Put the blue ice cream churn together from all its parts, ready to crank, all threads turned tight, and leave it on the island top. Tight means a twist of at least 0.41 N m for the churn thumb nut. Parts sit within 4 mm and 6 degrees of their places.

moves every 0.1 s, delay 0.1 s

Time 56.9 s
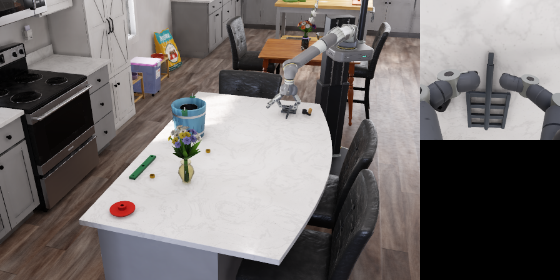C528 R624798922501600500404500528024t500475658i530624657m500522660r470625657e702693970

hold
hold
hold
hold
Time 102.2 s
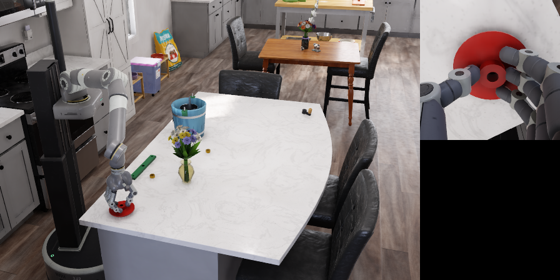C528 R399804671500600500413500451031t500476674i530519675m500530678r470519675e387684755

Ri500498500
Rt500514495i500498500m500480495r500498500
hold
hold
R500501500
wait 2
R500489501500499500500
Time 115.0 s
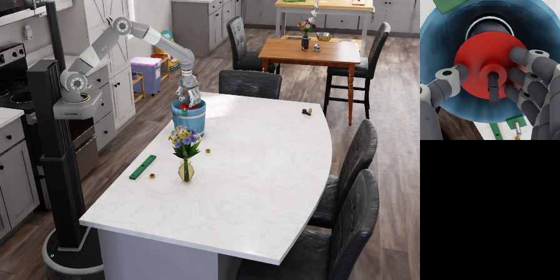C528 R468759869502600498579498439055t500458675i530535678m500536678r470534678e381642855

R499471499500500499500t500504500
R497466496
R492465488500499496500
R488468478500498492500
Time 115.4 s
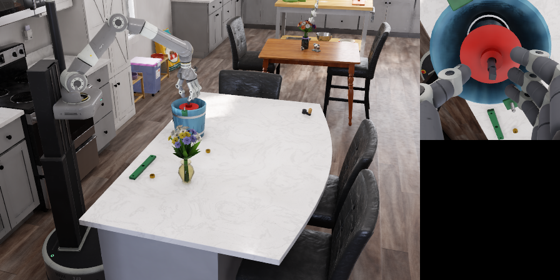C528 R466746867505600499579495439051t500461675i530535678m500535678r470535678e374635852

R480475467501498489500
R475485458501497487500
R473491454500497485500
R473492453500497485500
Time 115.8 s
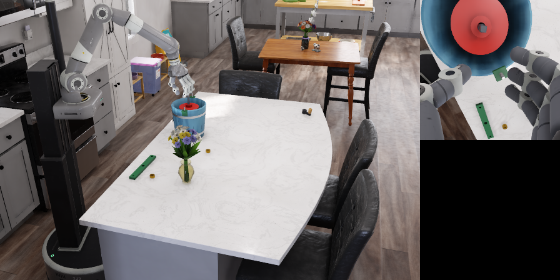C528 R457738850525597501579480442050t500462675i530535678m500535678r470535678e356620839

R472493454499497486500
R472494454498497487500
R472495454498498489500
R472496455497498492500
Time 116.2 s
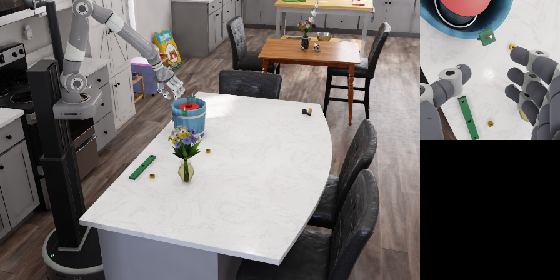C528 R446735829544590501576463446050t500462675i530535678m500535678r470535678e337611826

R472497455495498495500
R472499456494498497500
R472505457494498500500
R473512457494498503500
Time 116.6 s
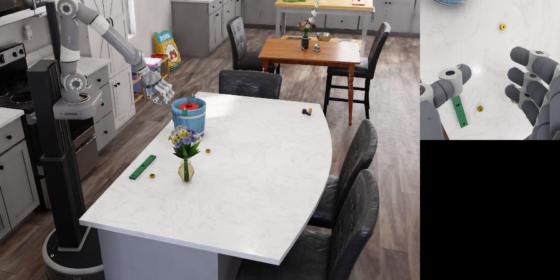C528 R433734809549587496575455452050t500462675i530535678m500535678r470535678e325609817

R476520460495498506500
R479527464497498509500
R483531469498498509500
R486532473499498509500
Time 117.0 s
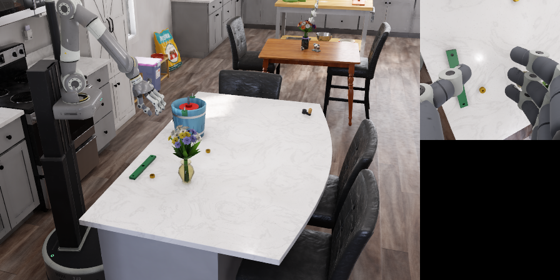C528 R424745793540591494581461457050t500462675i530535678m500535678r470535678e331610818

R487534475500498510500
R487539475500497511500
R487543475501497512500
R487544475501497512500
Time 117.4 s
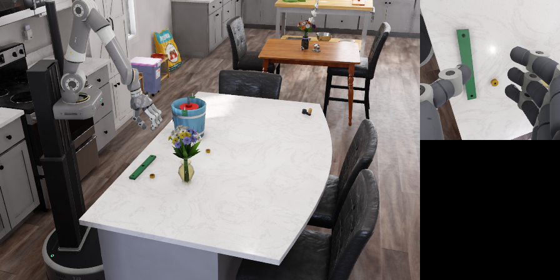C528 R418762782525597495588476460050t500462675i530535678m500535678r470535678e352615817

R487544475502497512500
R486544475502497512500
R487544476502497511500e547531483
R489543480501497509500
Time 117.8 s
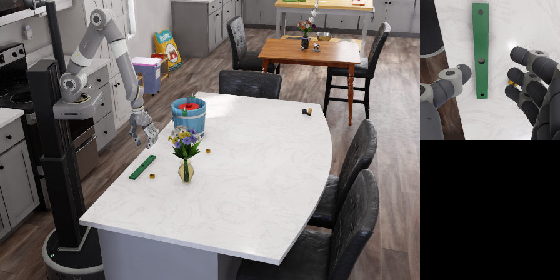C528 R412782771507600499593493464050t500462675i530535678m500535678r470535678e374628810

R492540485501498507500
R495531492
R498521497500500501500
R500509500
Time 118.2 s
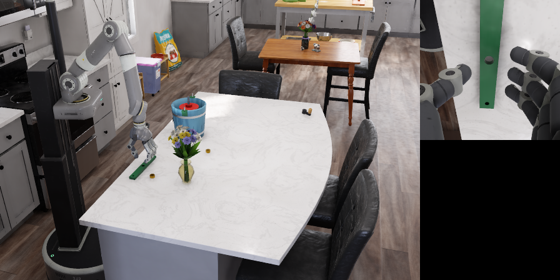C528 R409796767500600500594500466050t500462675i530535678m500535678r470535678e385638803

R500502501
hold
hold
R500507500
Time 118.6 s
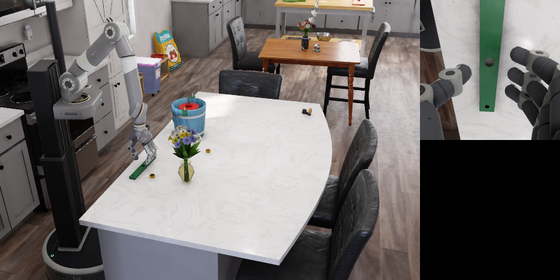C528 R409797767500600500594500466050t500462675i530535678m500535678r470535678e385639803

R500514500
R499518500
R499518501
R499515500
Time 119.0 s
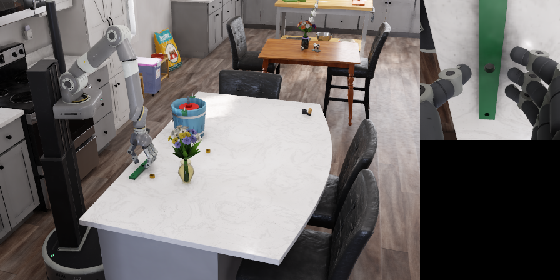C528 R409804767500600500594500466050t500462675i530535678m500535678r470535678e389644798

R500510500
R500505500
hold
R500500500
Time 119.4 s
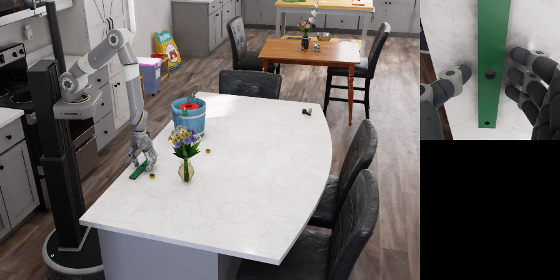C528 R409807767500600500594500466050t500462675i530535678m500535678r470535678e390645796

hold
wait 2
Rt500508500i500492500m500491500r500492500
Rt500511500i500488500m500488500r500489500
Rt500511500i500488500m500488500r500489500
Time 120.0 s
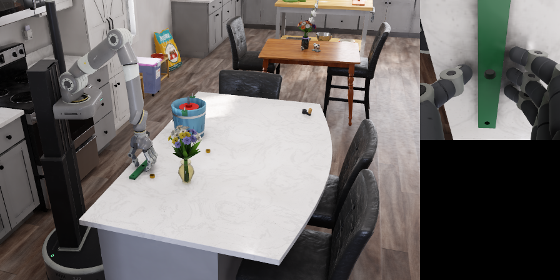C528 R409807767500600500594500466038t500467676i530529678m500529678r470529678e390645796

Rt500511500i500495500m500494500r500490500
Rt500499500i500501500m500500499r500496500
Rt500507497i500495498m500495498
Rt500516494i500490497m500490497r500493497
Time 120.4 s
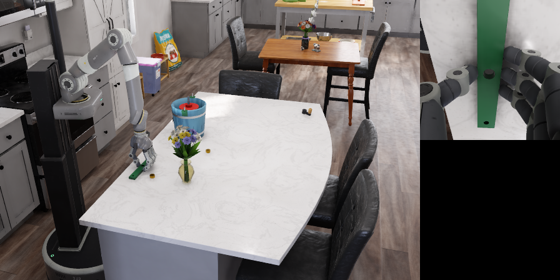C528 R409807767500600500594500466030t500471676i530525678m500525678r470524678e390645796

Rt500524491i500486496m500486496r500489496
hold
Rr500489496
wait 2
R500488501
R502476503
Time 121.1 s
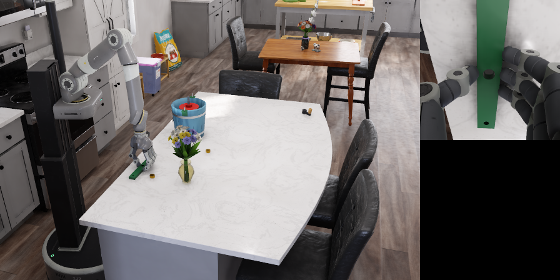C528 R409806767500600500594500466028t500472675i530524678m500524678r470524678e389644797

R506464509500499500500
R510457515
R514453519500499500500
R515452521500498500500
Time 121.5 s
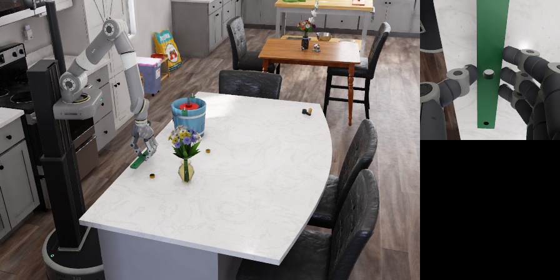C528 R413788773501600500594499467028t500472675i530524678m500524678r470524678e381633811

R515452522
R515453522500499501500e474481531
R516453521500499501500
R516453522
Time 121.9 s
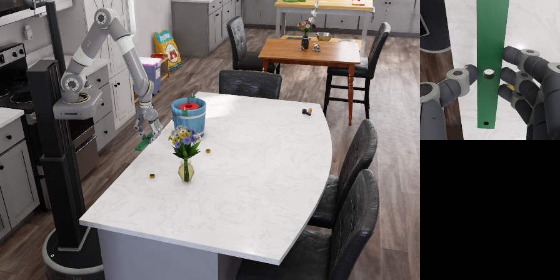C528 R420767783501600500595500469028t500472675i530524678m500524678r470524678e368624823

R516454523500498500500
R518456524
R521459528500498501500
R524463532
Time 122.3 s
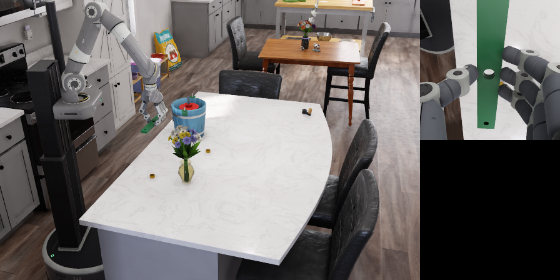C528 R427748794500600500596500471028t500472675i530524678m500523678r470524678e356618828

R526469535500499500500
R527475538500498500500
R529484541
R531491543500499500500
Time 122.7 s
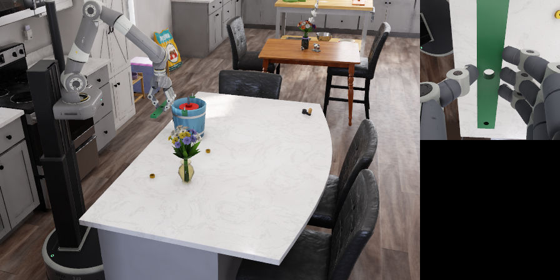C528 R439737811500600499596500473028t500472675i530524678m500524678r470524678e356618833

R531496543500498500500e517511521
R530498543e518514522
R530499544501499500500
R531499544501499499500
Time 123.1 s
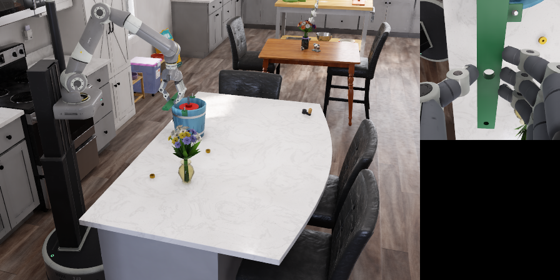C528 R452736831499600499597500475028t500472675i530524678m500524678r470524678e364624842

R531499543501498499500
R531499543
R531499543500499499500
R530500543500499499500
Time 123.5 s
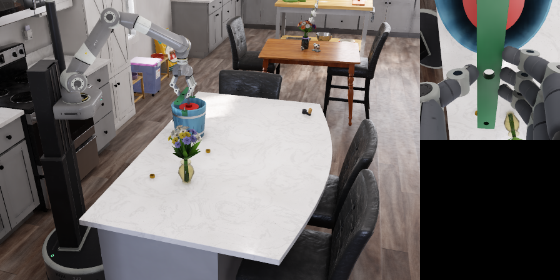C528 R465736850500600500597500477028t500472675i530524678m500524678r470524678e373633850

R529501541
R526503536501499499500
R517509523
R508514510500499499500
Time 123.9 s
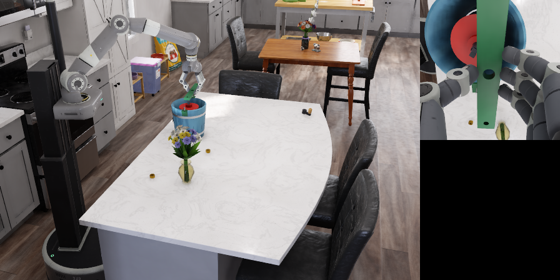C528 R476738866500600500598500478028t500472675i530524678m500524678r470524678e381643856

R502509502
hold
R500498499501500500500
hold
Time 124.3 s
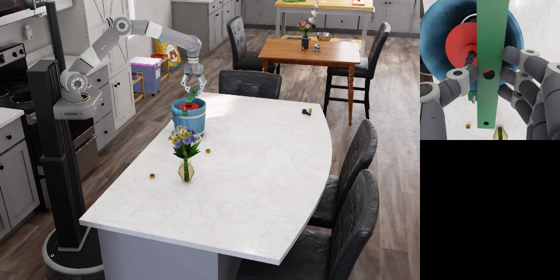C528 R477741867500600500598500479028t500472675i530524678m500524678r470524678e382644856

hold
R490500502500499500500
R480502504500498500500
R478504504501497500500e485488505
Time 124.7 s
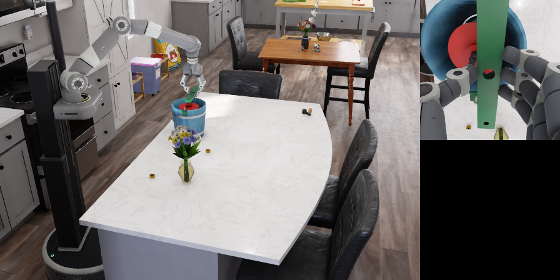C528 R473742867500600500598500480028t500472675i530524678m500524678r470524678e379642857

R483505503e489492504
R491503502500499500500
hold
hold
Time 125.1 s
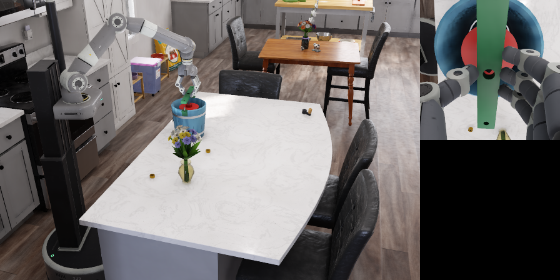C528 R468743868500600501598500483028t500472675i530524678m500524678r470524678e376639858

R500499499
R500500499
R500502500
R500503500
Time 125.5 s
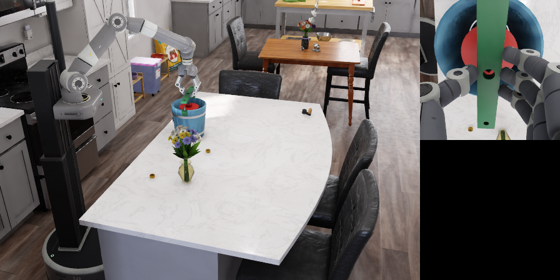C528 R468744868500600501598500482028t500472675i530524678m500524678r470524678e376640858

R500504500
R500505499t500523491m500489497
R499505499
R499504500
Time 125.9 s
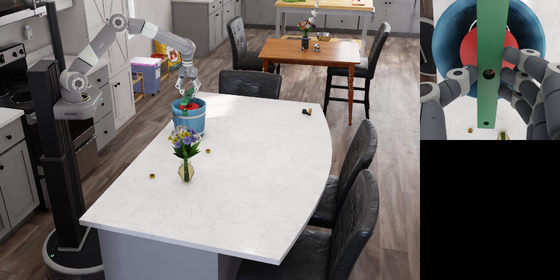C528 R468746868500600501598500482028t500472675i530524678m500524678r470524678e377640858

R499504500
R500505500
R500505500
R500504500
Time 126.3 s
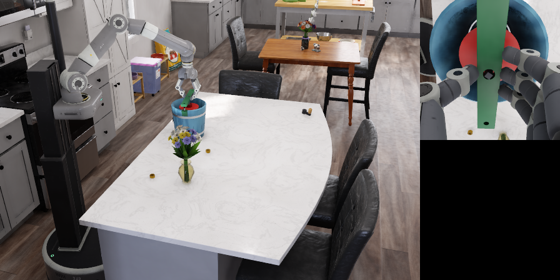C528 R468749868500600501598500482028t500472675i530524678m500524678r470524678e377641858

R499504499
R500504499
R500504500
R500504500
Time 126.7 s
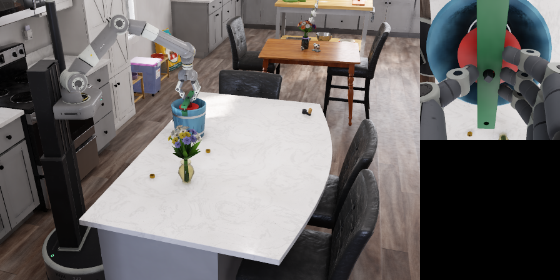C528 R468751868500600501598500482028t500472675i530524678m500524678r470524678e378642859

R499504500
R500504500
R500504500
R500505500
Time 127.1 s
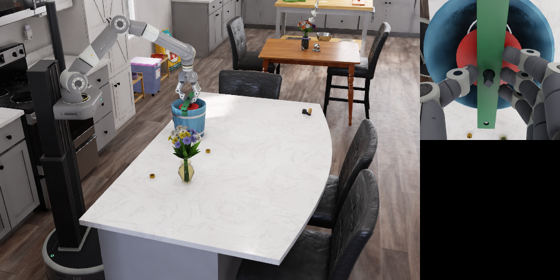C528 R468754868500600501598500483028t500472675i530524678m500524678r470524678e379643859

R499505500
R499504499
R500502499
hold
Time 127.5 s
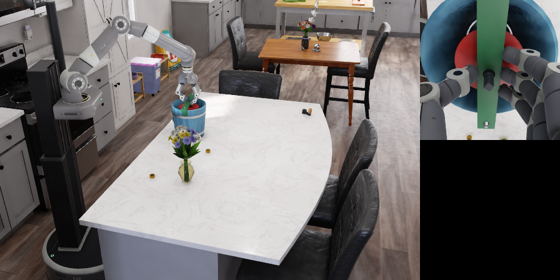C528 R468756868500600501598500482028t500472675i530524678m500524678r470524678e379643859

R500500500
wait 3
R500501501t500519494i500490497m500491498r500490497
Rt500507498i500496499m500496499r500496499
Rt500499500i500501500m500501500r500501500
Rt500498500i500502500m500502500r500502500
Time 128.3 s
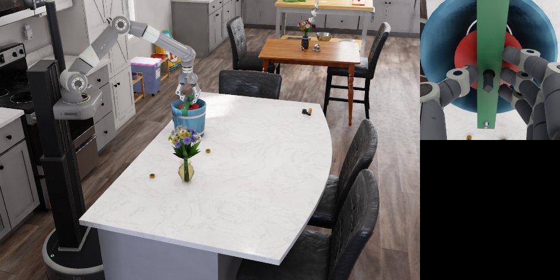C528 R468756868500600501598500482031t500471675i530525678m500525678r470525678e379644859

Rt500497500i500503500m500503500r500503500
Rt500496500i500504500m500504500r500504500
Rt500492500i500508500m500508500r500508500
Rt500495500
Ri500505500m500505500r500505500
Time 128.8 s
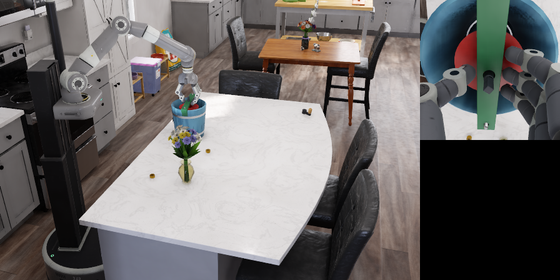C528 R468756868500600501598500482043t500465676i530531678m500531678r470531678e379644859

hold
R500499500
R500492500
R500483500
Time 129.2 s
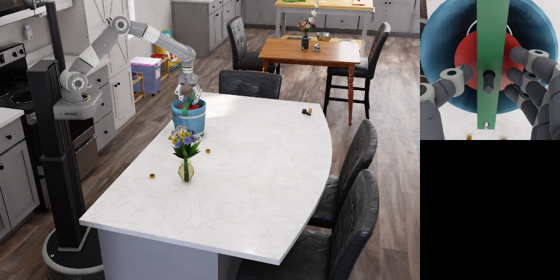C528 R468755868500600501598500482047t500464676i530534678m500534678r470534678e379643859

R499475499
R499472500
R500474500
R500481500
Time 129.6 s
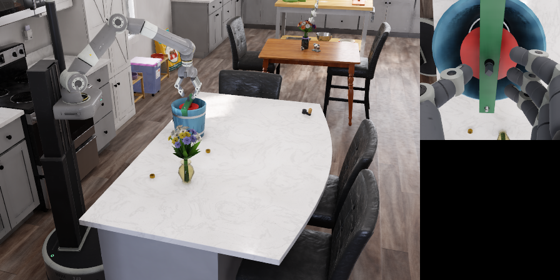C528 R468744869500600501598500482047t500464676i530534678m500534678r470534678e376639857

R501490499
R500497500
hold
hold
hold
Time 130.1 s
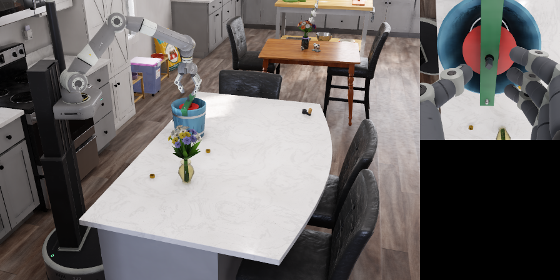C528 R468741868500600501598500482047t500464676i530534678m500534678r470534678e375638857

hold
Rt500498501i500504501m500502500r500504501
Rt500485505i500524504m500515504r500525504
Rt500465505i500556498m500534504r500556499
Rt500453501i500571486m500546501r500571486
Rt500458496i500556481m500540496r500555481
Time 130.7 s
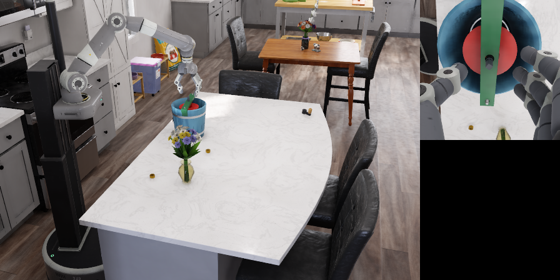C528 R468741868500600501598500482093t500442681i530574681m500559683r470575681e375638857

Rt500475495
Rt500487496i500516489r500516489
Ri500511491r500511492
Rr500508494
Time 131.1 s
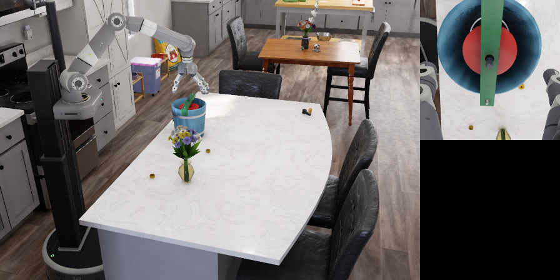C528 R468741868500600501598500482152t500409677i530620661m500590679r470619661e375638857

R499499496500499499500t500506499m500493499
R495498488500497496500t500512500m500489500
R491495479500495492500t500510499m500489499
R487493470500492488500t500509499m500489500
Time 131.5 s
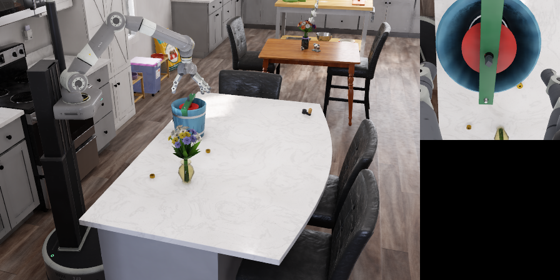C528 R467741865504600501599496486141t500417677i530621661m500581679r470624657e371633854

R485492464500491486500t500507499m500489499
R483492462499491485500t500507500m500489500
R483493460497490485500t500507500m500488500
R482493457496489485500t500507500m500488500
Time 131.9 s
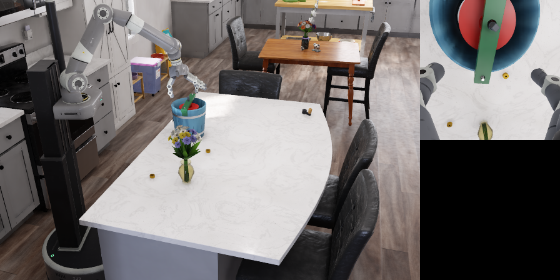C528 R461737849526597503597474499118t500425676i530620661m500567678r470625657e356620842

R482494454495489487500t500508500m500488500
R481495451493489489500t500508499m500488500
R481496450492489491500t500509499m500488500
R481497451491489494500t500509500m500488500
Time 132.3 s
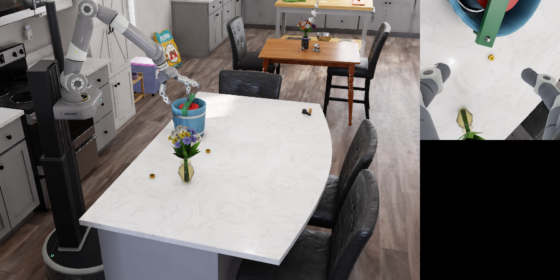C528 R454735828544590501588457519094t500434676i530620661m500552678r470625657e342613828

R481498451490490496500t500509500m500488500
R482499451489491498500t500510500m500488500
R483501451488491501500t500510500m500489500
R483504451488490503500t500510500m500495500
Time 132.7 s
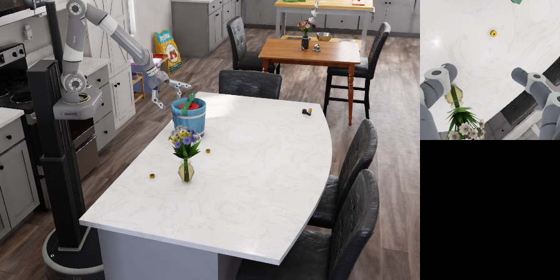C528 R446734807549587495581456539069t500445676i530620661m500537678r470625657e336611821

R483509451489489504500t500512500m500496500
R483514452490489505500t500512500
R484521455491489506500t500512500
R485527457492488508500t500501500m500497500
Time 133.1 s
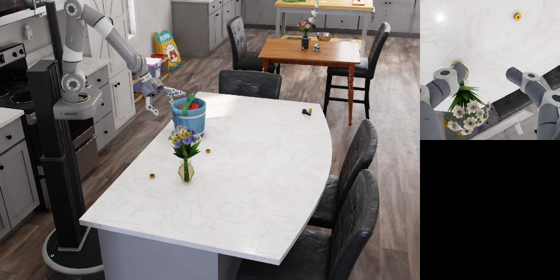C528 R438738785545588489575469558052t500457676i530620661m500532678r470625657e339612817

R487531460494488509500t500507498i500502498m500486496r500497502
R488535462495488509500t500505500i500504496m500501500r500500499e535511484
R488538465496487510500m500504501r500501499
R489540469498487510500t500503501
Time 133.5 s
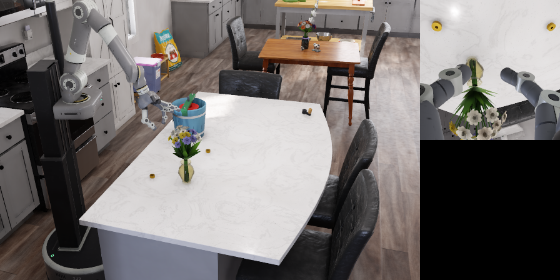C528 R433753768535593489565484574040t500464675i530619662m500527677r470623658e354617810

R490542470499488510500t500502500
R490542470499488510500
R491542471499488510500
R491542472500488509500
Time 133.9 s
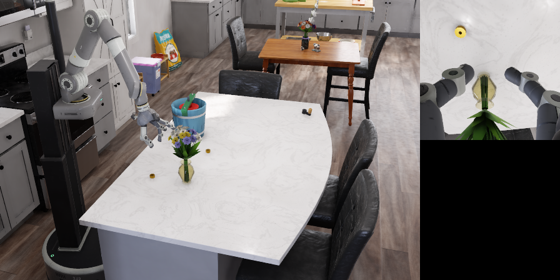C528 R428772754522597493551495586042t500466676i530620661m500531678r470625657e369627797

R491542473500488508500
R492541477501490507500
R495537484501493505500e522529481
R497529492500497503500e516522488
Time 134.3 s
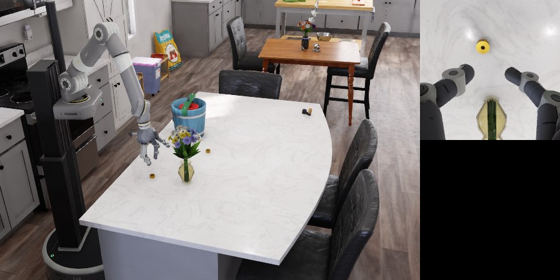C528 R425790744511599497537499593042t500466676i530620661m500531678r470625657e380641785

R499518498e508512493
R499507500
hold
R500500500
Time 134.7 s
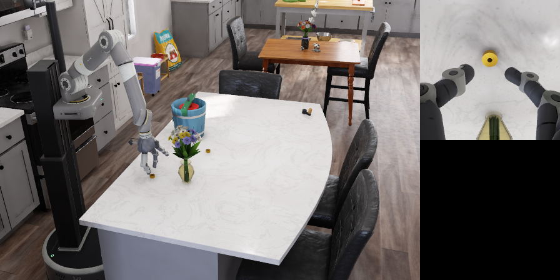C528 R424797742509600497535500594042t500466676i530620661m500531678r470625657e382644783

hold
R500503500
R500510501
R500516501
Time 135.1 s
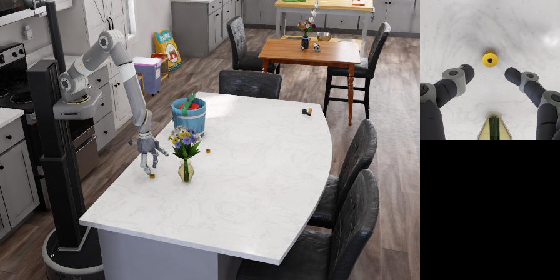C528 R424798742509600497536500593042t500466676i530620661m500531678r470625657e383645782

R500518501
R499517501
R499513500
R499509500
